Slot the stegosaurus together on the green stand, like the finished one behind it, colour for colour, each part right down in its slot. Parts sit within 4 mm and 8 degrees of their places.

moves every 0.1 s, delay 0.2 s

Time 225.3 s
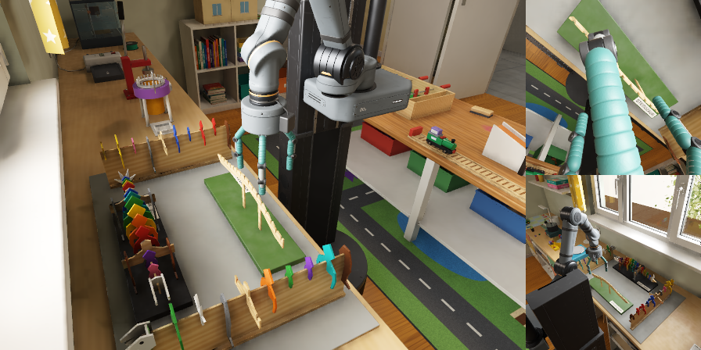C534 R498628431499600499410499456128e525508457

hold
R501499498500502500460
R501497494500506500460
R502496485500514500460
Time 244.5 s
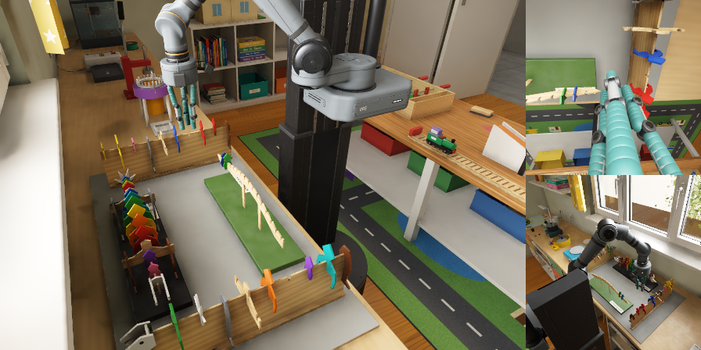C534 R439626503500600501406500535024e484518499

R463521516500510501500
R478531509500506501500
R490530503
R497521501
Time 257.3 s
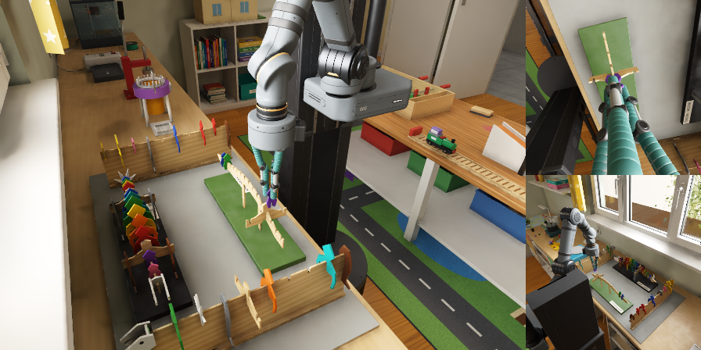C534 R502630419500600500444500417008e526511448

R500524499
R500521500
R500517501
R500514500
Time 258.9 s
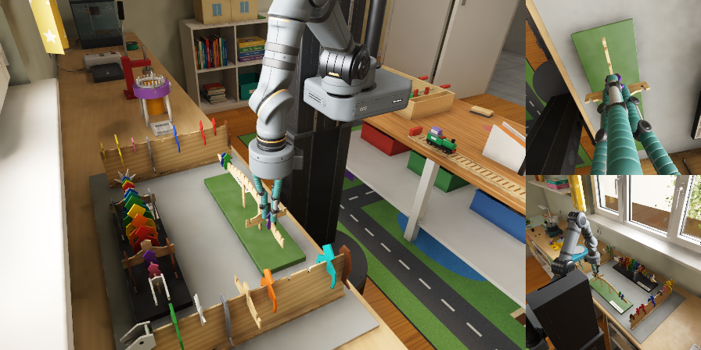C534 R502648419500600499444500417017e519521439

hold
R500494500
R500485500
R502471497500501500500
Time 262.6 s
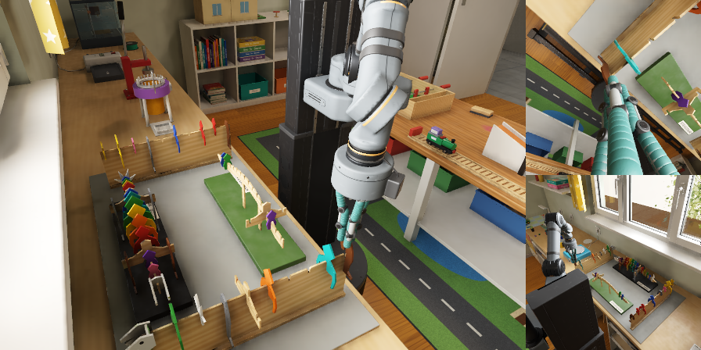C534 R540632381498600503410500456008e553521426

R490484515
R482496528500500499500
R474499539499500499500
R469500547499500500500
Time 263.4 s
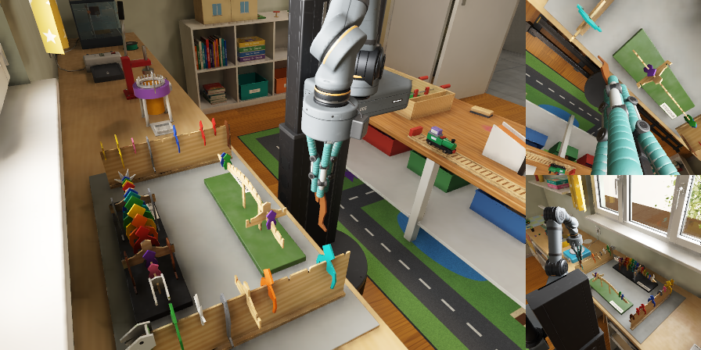C534 R526615403499600500410499456008e547507447

R472503544500500500500
R478505534
R487507520500500501500
R495506508
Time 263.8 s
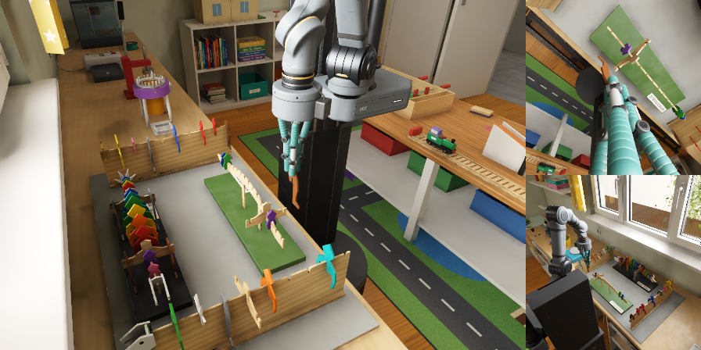C534 R514615421499600499410498456008e541503460

R499503502
hold
hold
hold
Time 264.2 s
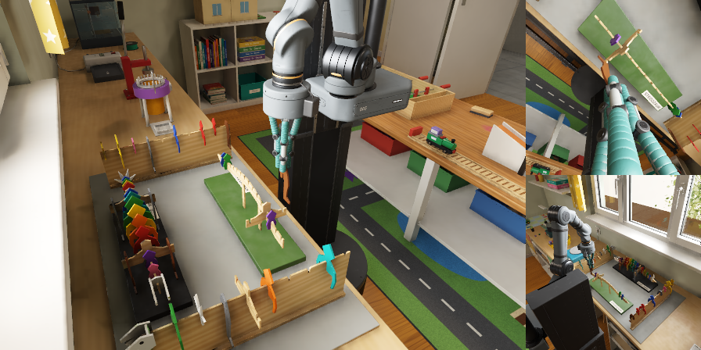C534 R509618429498600499410498456008e539503462

R501509499
R501519499501501500500
R500527499
R500532499501501501500
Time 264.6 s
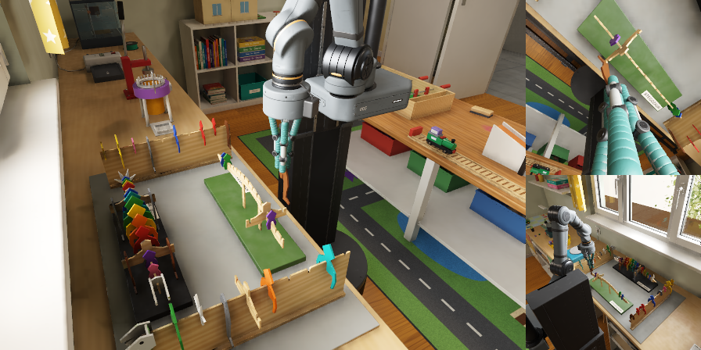C534 R509619429498600499410498456008e539504461

R500532500
R501529500
R501524500
R500519500
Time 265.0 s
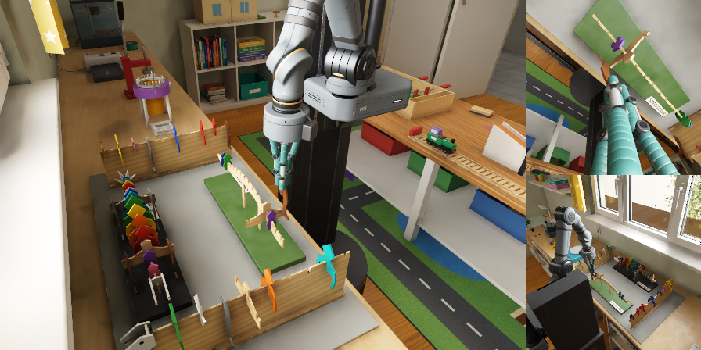C534 R509633429497600501410498457008e532509451

R500514500
R500511500
R500510500
R500510500
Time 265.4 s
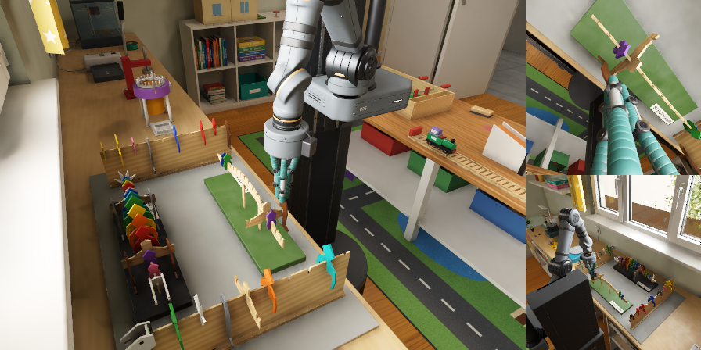C534 R510641428497600501410498457008e528513445

R500510500
R500510500
R499509500500500501500
R499507500
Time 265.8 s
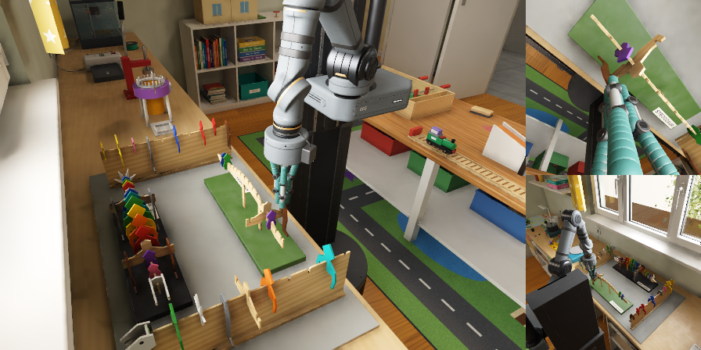C534 R510646429497600500410498457008e525516443

R500503500499500501500
R500501500
hold
hold
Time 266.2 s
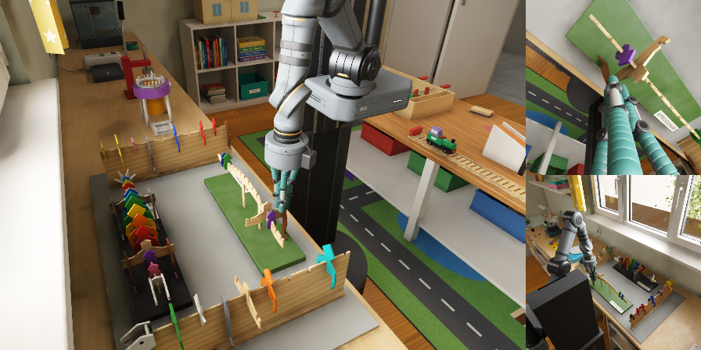C534 R510649429496600500410497457008e525519441

hold
R500500500500500500516
hold
hold
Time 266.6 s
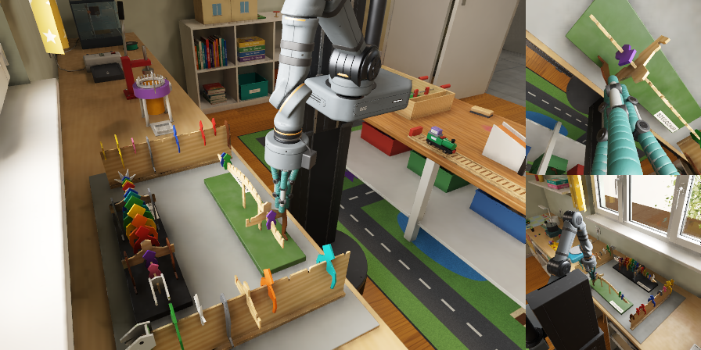C534 R510649429496600500410496457008e525519441

hold
hold
hold
R500495498500501500500
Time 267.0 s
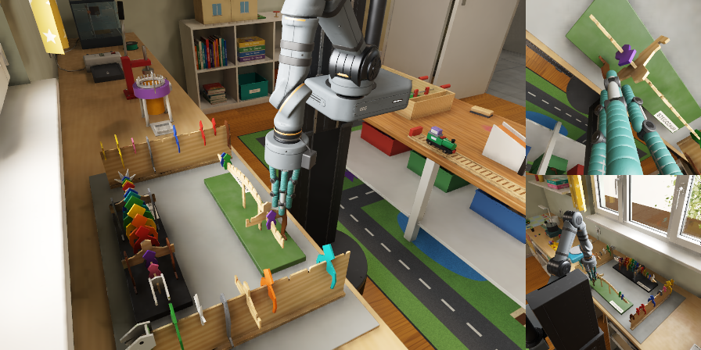C534 R510649429496600500410496457025e525519441

R502485495500503500500
R506471486500508500500
R512455473500516500500
R517453461500522499500
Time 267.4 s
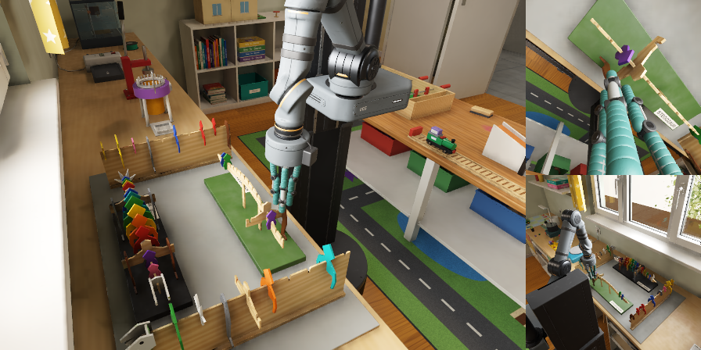C534 R510644427496600500408496460025e526516442

R520463455500526498500
R520479452500527498500
R520492451499528499500
R521499451499528499500
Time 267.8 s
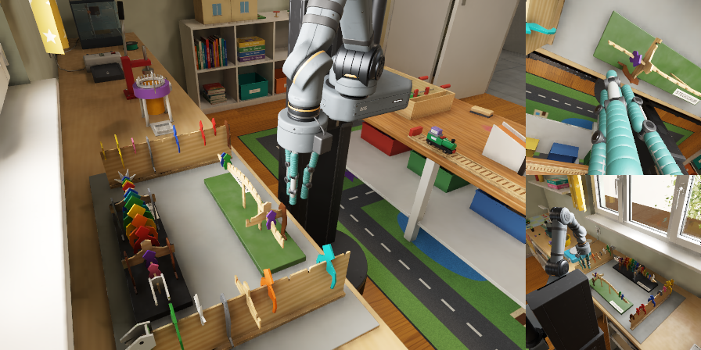C534 R517627410498600501400498493025e540510445

R521500452499527499500
R519502454498526499500
R517505457498525500500
R514512466498520500500
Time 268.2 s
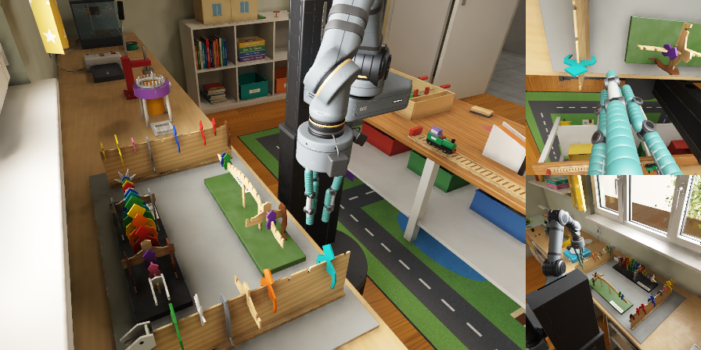C534 R526626390500600501406499533025e546516434

R509523479498511500500
R503526491499505500500
R499520498
R499510500
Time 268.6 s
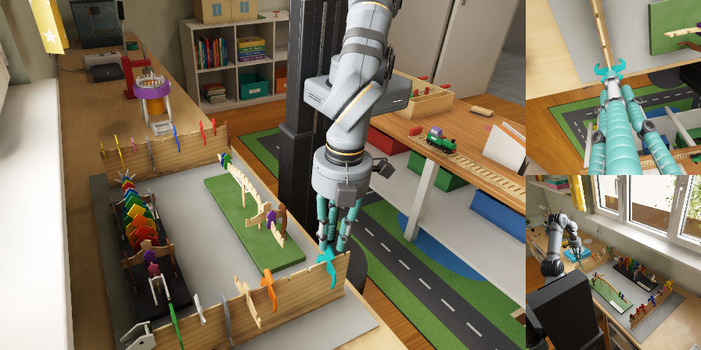C534 R532633377500600500417500555025e549525424

R500504501
hold
R500500500
hold
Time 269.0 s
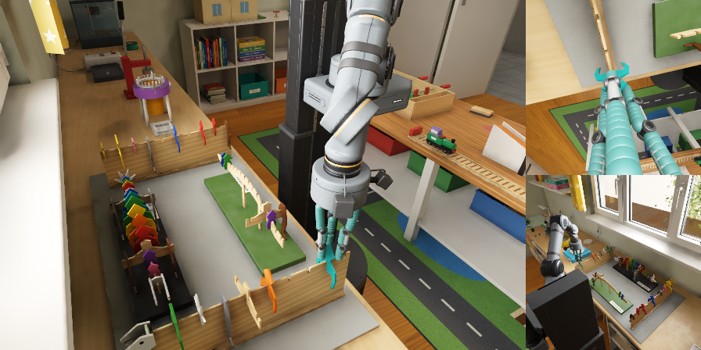C534 R531637377500600499417500556025e548528422

R500500500500500500476
hold
hold
hold
hold
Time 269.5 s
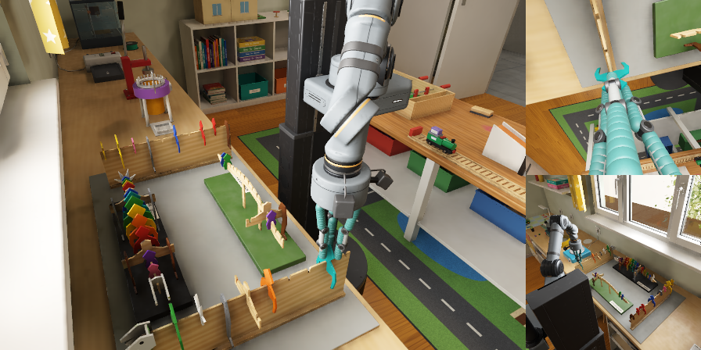C534 R531637377500600499417500556019e548528422

hold
hold
hold
R500495500
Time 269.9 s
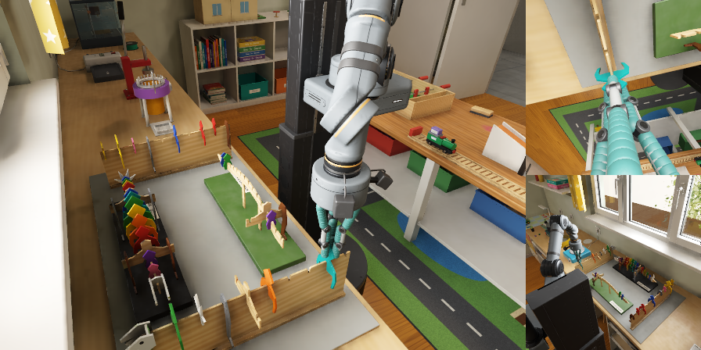C534 R531637377500600499417500556009e548528422

R500488500
R500474500
R500458501
R496454508500496500500
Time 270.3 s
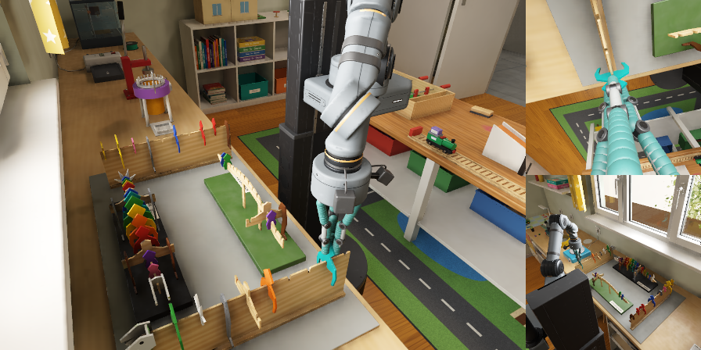C534 R531633377500600499417500556008e548526423

R490463519500489500500
R480478532501482499500
R472491545501475499500
R467499553501470500500
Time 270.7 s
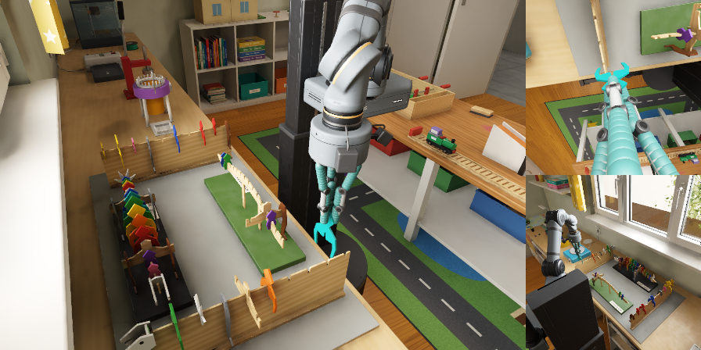C534 R530617381499600498413500549008e549517432

R467501555501468500500
R467500556501468500500
R467500555501468500500
R467501555502468500500
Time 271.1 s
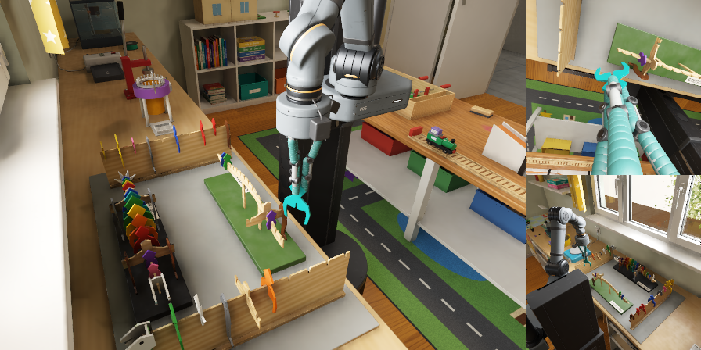C534 R515615405500600498400500503008e542509446

R467501555502468500500
R467500555501468500500
R467500556501468500500
R467502553501469501500
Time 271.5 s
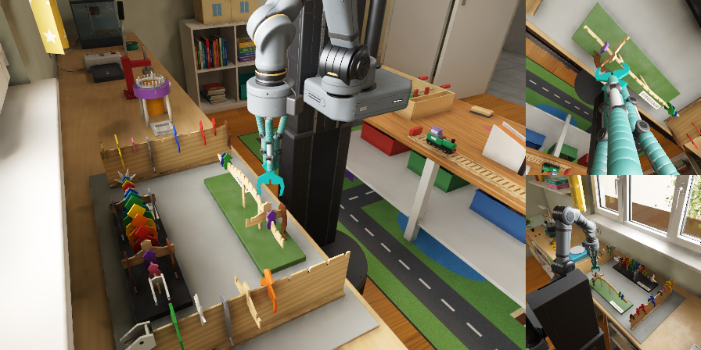C534 R500615429500600499410500457008e534505460

R470505549501471501500
R477508538501477500500
R487510522501486500500
R494509509501494500500
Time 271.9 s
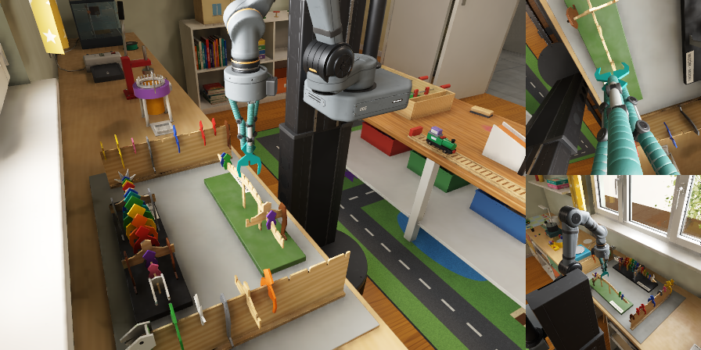C534 R487617451500600499437499422008e525503473

hold
hold
hold
hold
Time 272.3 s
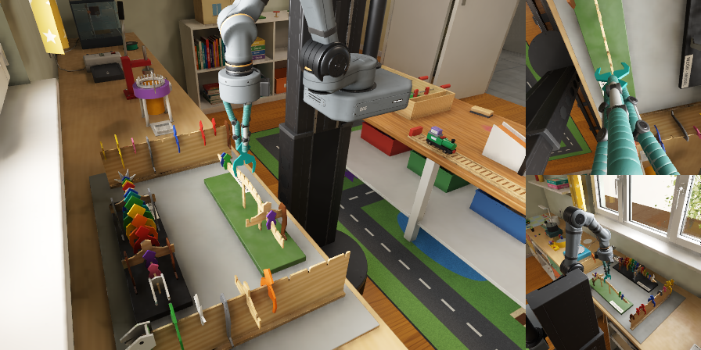C534 R484620455500600500444500417008e520504475

R500509500
R500519500
R499522500
R499519500
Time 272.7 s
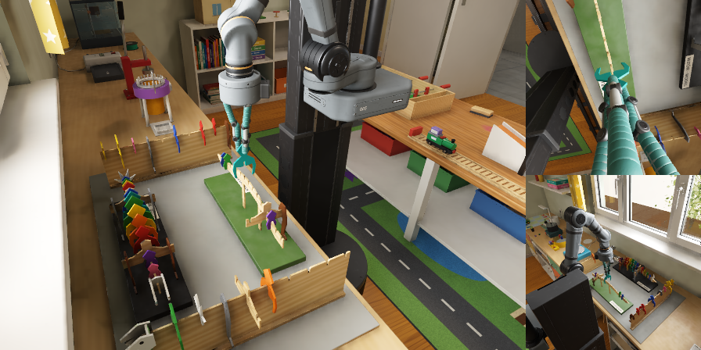C534 R484622456500600500444500417008e520504474

R500516500
R501514500
R501513500
R500514500
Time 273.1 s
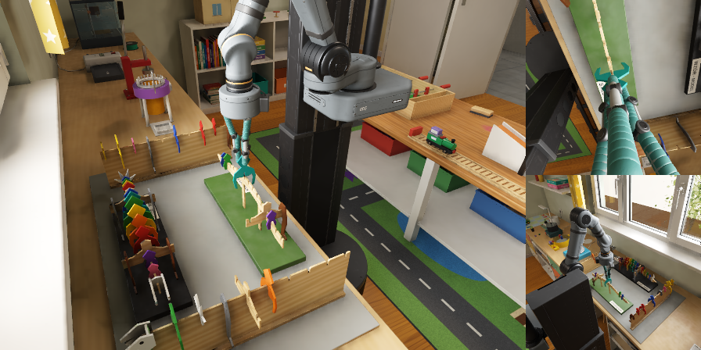C534 R484630455500600500444500417008e513507471

R499512500
R500508500
R500504500
hold
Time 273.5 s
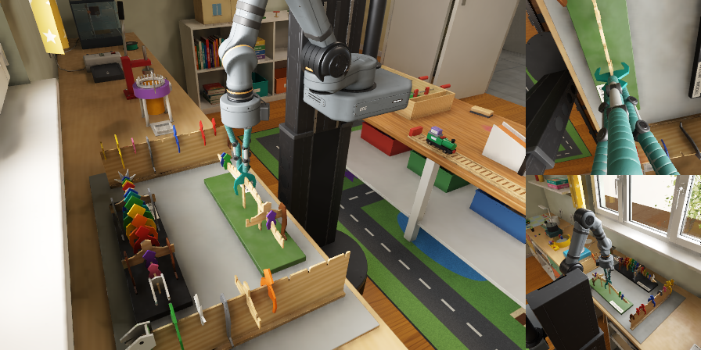C534 R484636455500600500444500417008e509510468

hold
hold
R499501500500499500516
hold
hold
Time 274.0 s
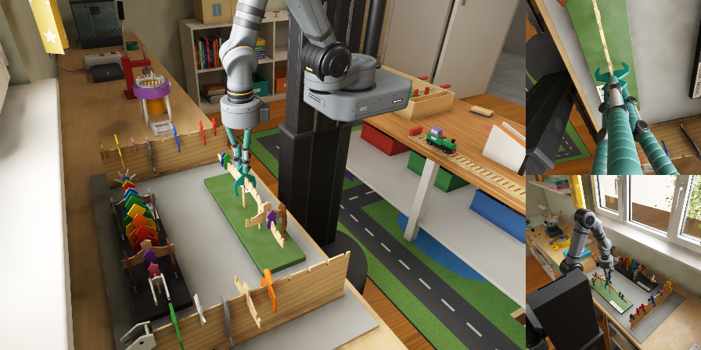C534 R484636455500600500444500417008e508510468

hold
hold
hold
R500497500
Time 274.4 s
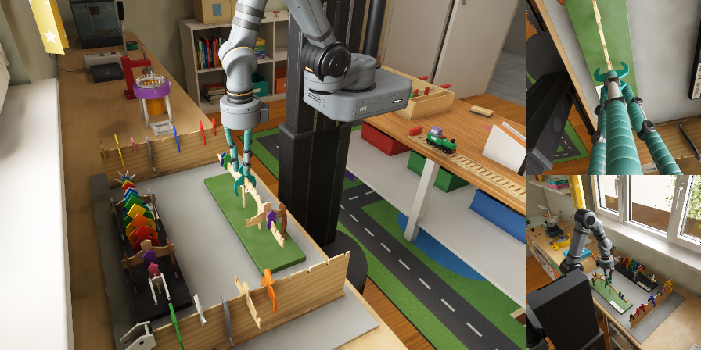C534 R484637455500600500445500417024e508510468

R500484500
R500470500
R501464500
R501466500
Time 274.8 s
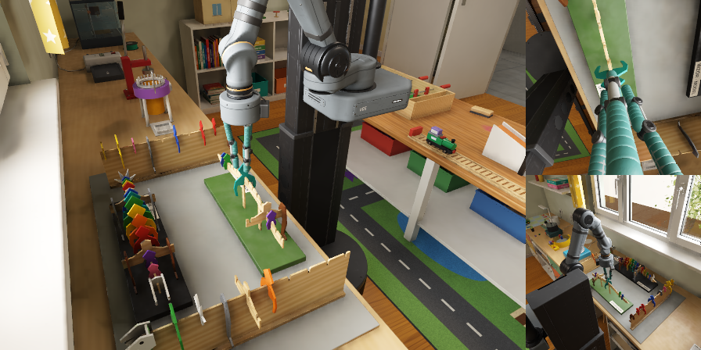C534 R484632455500600500444500417024e510509469

R500479500
R500493500
hold
hold
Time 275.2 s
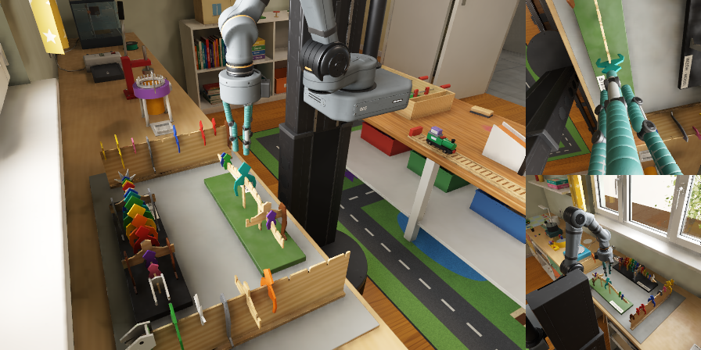C534 R484620455499600500445500417024e520504475

R500500500
hold
B501500496
B504500489
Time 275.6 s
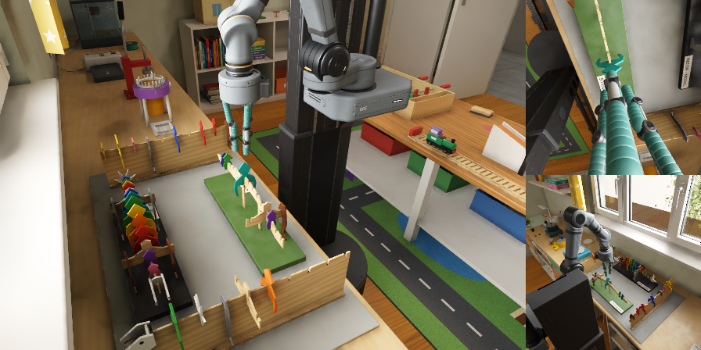C534 R484620455500600500445500417024e520504475

B507500481
B510500473
B513500466
B516501459
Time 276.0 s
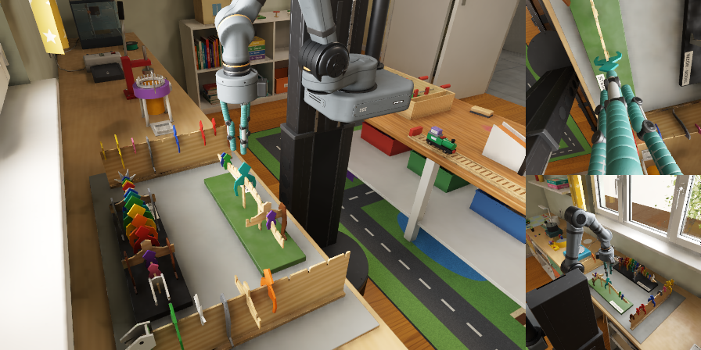C534 R482620457500600500441500419024e519504475

B518502452
B521502445
B524503439
B527506435
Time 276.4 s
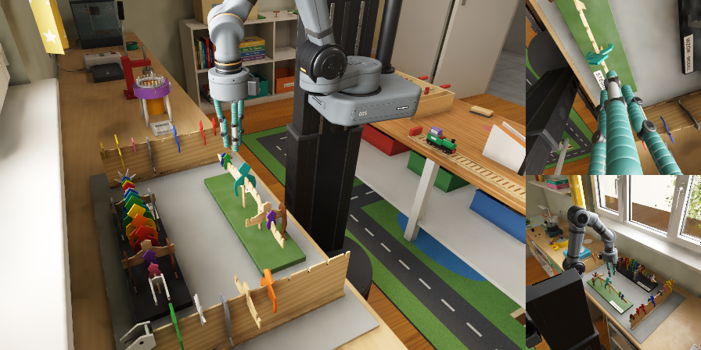C534 R477620461500600500431500428024e516504474

B529508431
B530509426
B531511422
B532513420
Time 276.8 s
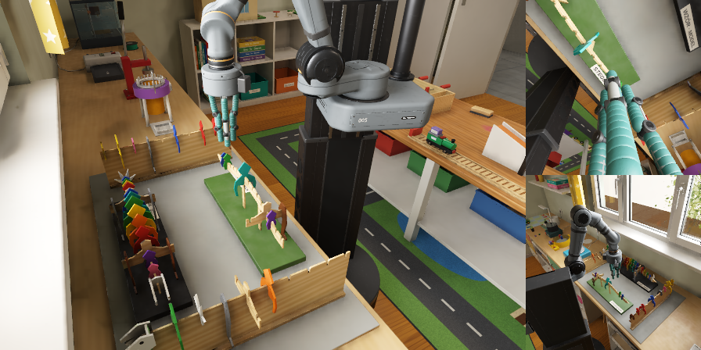C534 R473620469500600500418500443024e513504474

B533516418
B532519417
B532521416
B530523417
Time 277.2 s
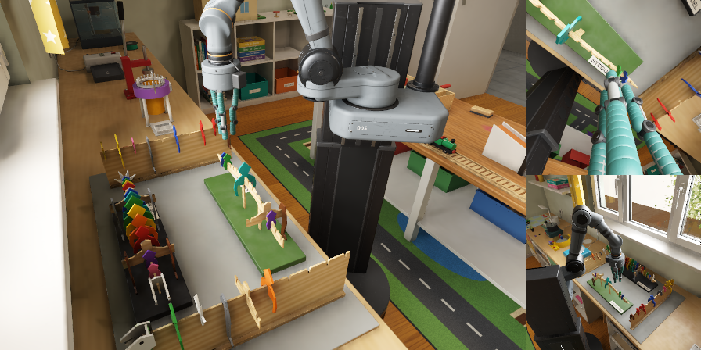C534 R472620480500600500407500464024e512504475

B527525418
B525525420
B523524423
B520525426
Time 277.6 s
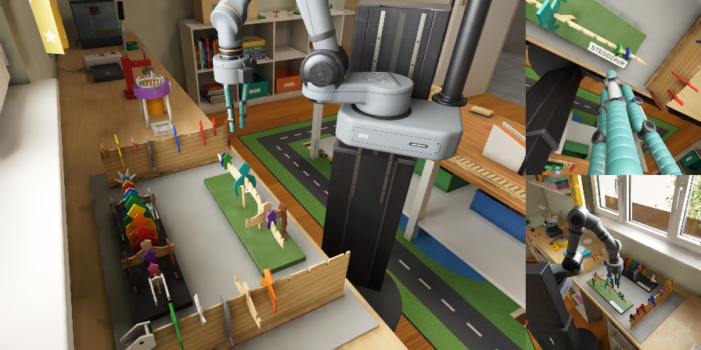C534 R479620491500600500401500489024e516504476

B517524430
B514523435
B511522439
B510519446
